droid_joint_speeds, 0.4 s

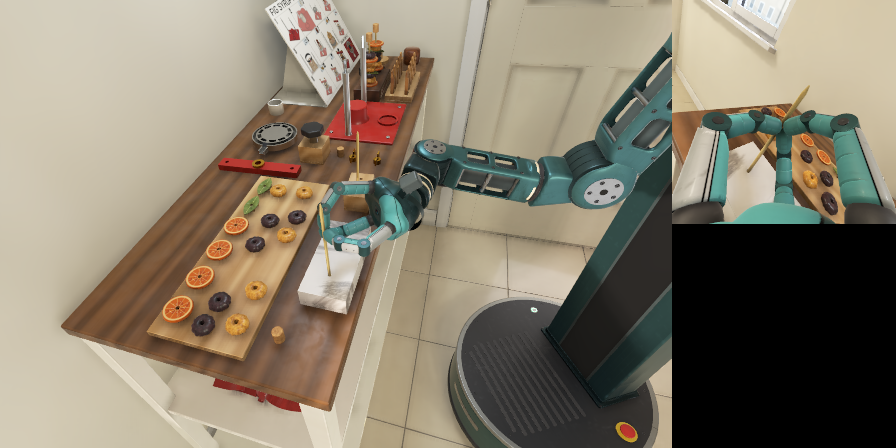R joints 24 8 91 86 -73 10, 615 -39 974, 99 15 -1, 15 -99 1, 3, tips 0 -12 136, 8 4 137, -7 4 137. Torso joints 666. Base. Camera 662 351 1356, -13 -72 -69, -97 24 -7

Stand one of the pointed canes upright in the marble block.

[0.00, 0.00, -0.13, 0.04, 0.01, -0.13, 1.00, 0.000, 0.000, 0.000, 0.000, 0.000, 0.000, 0.000, 0.000, 0.000, 0.000, 0.000, 0.000, 0.000]
